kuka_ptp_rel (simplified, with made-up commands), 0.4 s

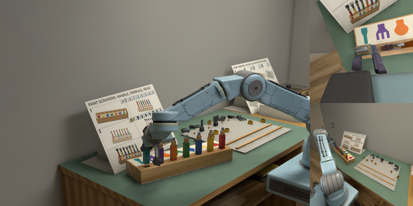R joints -64 58 2 56 -74 80 79, 480 575 981, 68 -19 -70, -27 -96 0, 21. Torso joints 518. Base. Camera -519 1579 1526, 66 -70 -26, -73 -69 0

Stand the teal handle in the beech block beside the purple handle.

PTP_REL {A1 0.03, A2 0.22, A3 -0.03, A4 0.11, A5 0.02, A6 -0.30, A7 0.34}
GRIP(0.0)
